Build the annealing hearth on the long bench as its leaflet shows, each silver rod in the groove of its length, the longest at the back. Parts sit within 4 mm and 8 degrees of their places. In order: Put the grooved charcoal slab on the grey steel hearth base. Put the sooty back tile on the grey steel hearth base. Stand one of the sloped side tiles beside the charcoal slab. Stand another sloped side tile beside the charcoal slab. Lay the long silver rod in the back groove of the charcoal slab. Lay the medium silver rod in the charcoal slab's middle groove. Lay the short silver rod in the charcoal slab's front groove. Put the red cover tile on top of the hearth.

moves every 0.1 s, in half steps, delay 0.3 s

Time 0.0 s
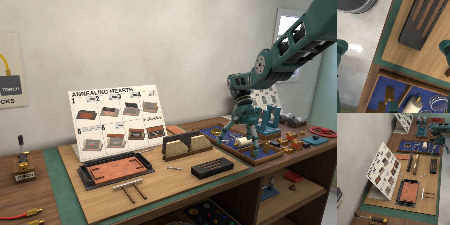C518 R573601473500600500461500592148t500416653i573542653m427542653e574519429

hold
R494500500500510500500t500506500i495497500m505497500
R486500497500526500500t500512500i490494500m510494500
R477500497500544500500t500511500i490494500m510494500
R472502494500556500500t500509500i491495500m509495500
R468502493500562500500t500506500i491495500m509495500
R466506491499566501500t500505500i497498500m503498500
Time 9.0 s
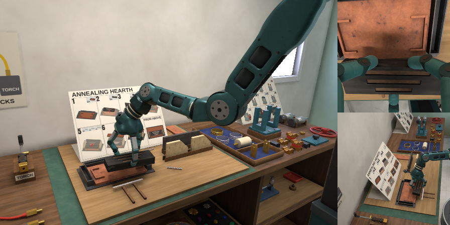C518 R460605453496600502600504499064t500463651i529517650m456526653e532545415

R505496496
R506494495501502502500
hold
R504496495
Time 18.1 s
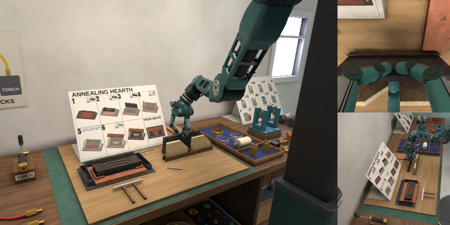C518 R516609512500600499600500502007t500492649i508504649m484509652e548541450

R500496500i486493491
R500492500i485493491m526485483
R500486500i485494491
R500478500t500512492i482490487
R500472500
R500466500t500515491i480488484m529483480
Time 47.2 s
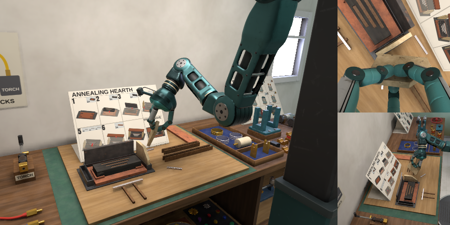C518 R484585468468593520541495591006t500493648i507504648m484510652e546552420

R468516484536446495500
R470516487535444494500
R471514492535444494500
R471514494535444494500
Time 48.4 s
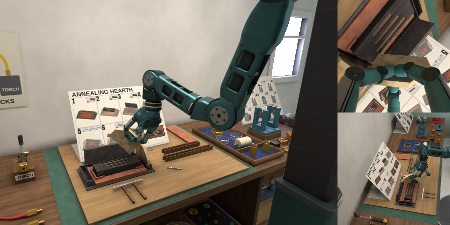C518 R465594462446579529436439547006t500493648i506504648m483510652e537551417

R478490497524444475500
R476486495522444473500
R474482492521446472500
R470478490520446470500
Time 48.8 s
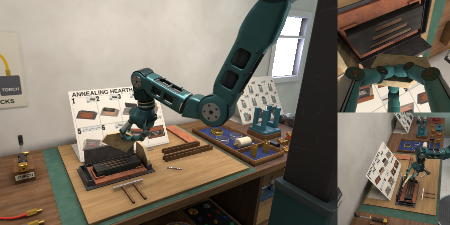C518 R460593462448583521416446506006t500493648i507504648m483510652e530549419

R469474486519446468500
R466470481518446467500
R462466473515448464500
R456460465512448463500
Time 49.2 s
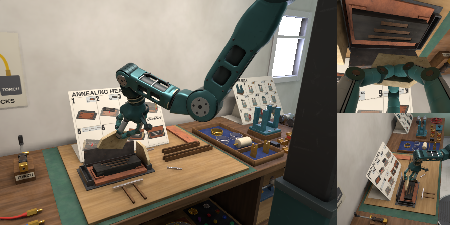C518 R455590460460590515412467465006t500493648i507504648m483510652e521545419

R452458459510448463500
R450466463512446469500
R450480473512442479500
R453494480513438488500
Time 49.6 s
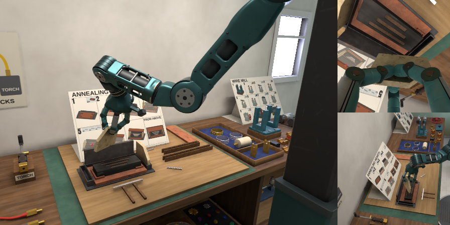C518 R447583454479597513427493432006t500493648i507504648m483510652e507537417

R455500486514438492500
R456506488512438493500
R456512491511440494500
R461524492509450496500
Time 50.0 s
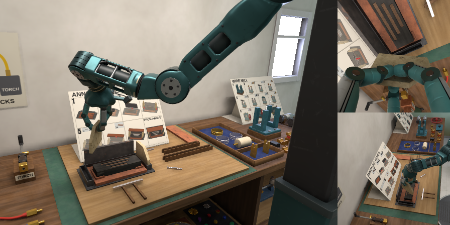C518 R437580449488598514461509409006t500493648i507504648m483510652e502533413

R472530493509462498500
R485522496504478499500
hold
hold
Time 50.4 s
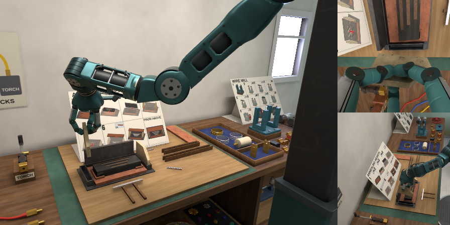C518 R429583447487598517498517401006t500493648i507504648m483510652e502533411

hold
hold
R502500499
R502510499e500510500
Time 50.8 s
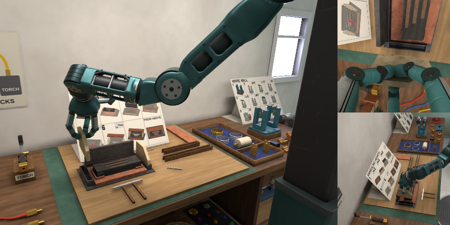C518 R428585447487598517505518402006t500493648i507504648m483510652e502533411

R500526500e499526498
R500542500e499540498
R500550500e500546500
R500552500e500546500
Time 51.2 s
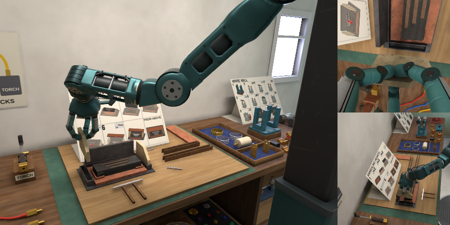C518 R428588447486598517505518402006t500493648i507504648m483510652e502535411

R500548500e500544500
R500534500e500544500
R500516500e500532500
hold
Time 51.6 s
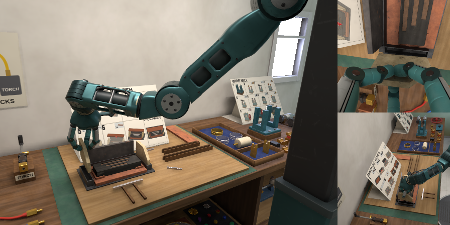C518 R428600447486598517505518402006t500493648i507504648m483510652e502545411

hold
hold
hold
R503502500499500498500
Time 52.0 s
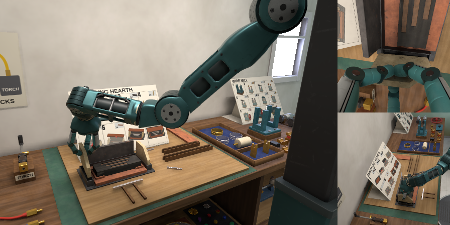C518 R428601447486598517505518402006t500493648i507504648m483510652e502549411

R504504502498498497500
R501508502
R501508502
R499508498
R500508497
